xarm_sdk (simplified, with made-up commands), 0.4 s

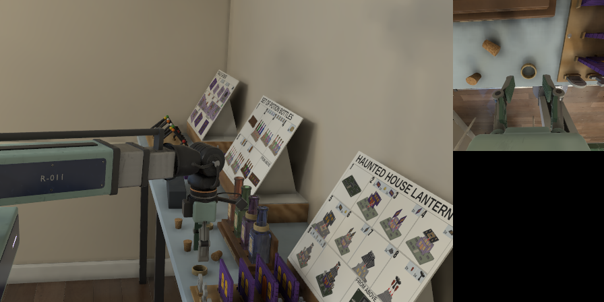R 556 249 859, 0 0 -100, 0 -100 0, 53. Base. Camera 315 -989 1429, 22 94 -25, 98 -21 5
arm.set_servo_cartesian([556.4, 249.1, 859.0, 179.9, -0.1, -0.1])
arm.set_gripper_position(473)
base.move(0.0, 0.0, 0.0)

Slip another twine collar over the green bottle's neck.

arm.set_servo_cartesian([556.3, 249.1, 830.9, 180.0, 0.0, 0.0])
base.move(0.0, 0.3, 0.0)
